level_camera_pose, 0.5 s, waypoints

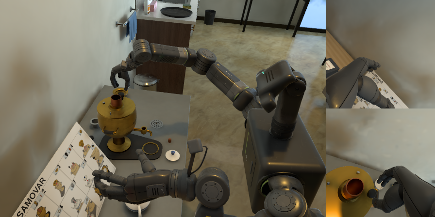R -160 596 954, 0 100 0, -88 0 48, 38, tips 15 20 124, 23 73 125, 6 73 125, -10 40 66, -21 39 59. L -77 457 383, -64 24 73, 75 1 66, 96, tips 15 12 123, 21 -106 124, 4 -106 125, -13 -107 122, -28 -104 102. Base. Camera 921, 4 60 80, 100 -6 0
R460649489500600500412500548038t500500500i500500500m500500500r500500500l500500500 L481614346436524573575501566096t500500500i500500500m500500500r500500500l500500500 B500500500

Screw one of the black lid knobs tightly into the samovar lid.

R460659489500600499412500548038t500500501l500499499
